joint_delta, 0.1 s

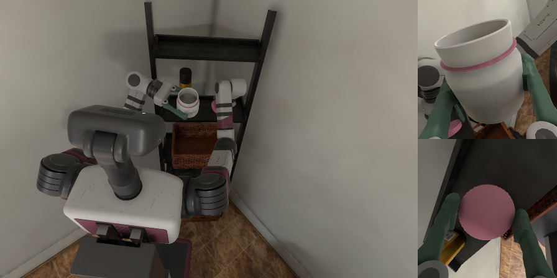R joints 54 19 78 32 -107 -99, 620 -228 1176, 35 23 -91, -81 -41 -41, 73. L joints 55 -2 80 -93 91 -59, 415 -105 1369, -26 -95 -14, -94 28 -18, 80. Torso joints 930. Camera -183 -171 2012, 58 -2 -81, 9 -99 10

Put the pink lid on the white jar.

R462549562583494665487 L500500503500500503486
